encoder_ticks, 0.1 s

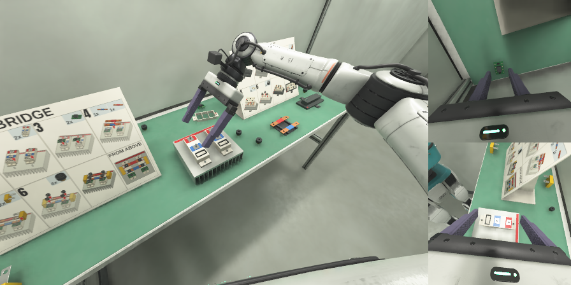R joints 89 24 -84 67 -55 82 -72, 507 -9 148, -26 59 -77, 91 41 0, 123. L joints 77 65 -67 38 -106 92 -101, 445 689 51, -3 6 -100, -95 -30 0, 50. Torso joints 384. Base. Camera 149 -12 473, 67 -10 -73, -15 -99 0
3057,2321,1092,2810,1418,2976,1224,123,2920,2786,1284,2482,843,3091,902,50,384,0,0,2048

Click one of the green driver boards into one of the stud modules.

3057,2321,1092,2811,1418,2976,1225,123,2910,2791,1285,2491,848,3083,908,50,384,0,0,2048
